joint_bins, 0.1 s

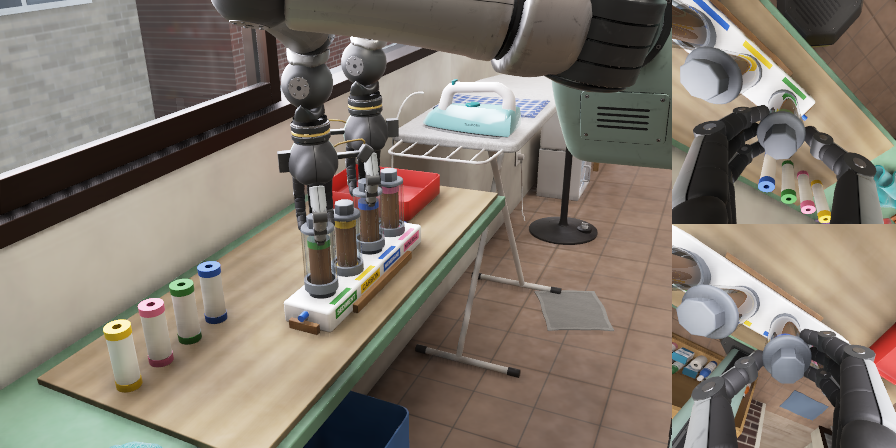R joints 116 10 -127 106 -53 16 -124, 488 -45 990, 1 1 -100, 60 -80 0, 47, tips 0 -30 144, 23 26 146, 0 35 146, -23 26 145. L joints 105 30 -113 110 -71 7 115, 488 136 992, 0 0 -100, -60 80 0, 47, tips 0 30 144, 23 -25 146, 0 -35 147, -23 -26 146. Torso joints 805. Base. Camera -44 979 1424, 47 -79 -39, -87 -49 -6

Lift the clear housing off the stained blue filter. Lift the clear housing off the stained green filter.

129 128 129 129 127 129 128 66 128 128 128 128 128 128 128 128 128 128 128 128 129 128 129 129 127 129 128 66 128 128 128 128 128 128 128 128 128 128 128 128 128 128 128 128
